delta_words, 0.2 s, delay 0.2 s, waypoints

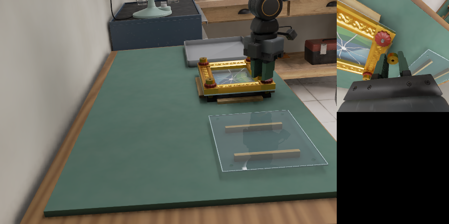R 237 347 961, -1 100 -1, 62 0 -78, 26. Base. Camera 448, -3 42 91, 100 8 0

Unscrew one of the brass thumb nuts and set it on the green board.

R left 8 up 1 near 13 tipnear 1 cw 47 close 26 B501500500
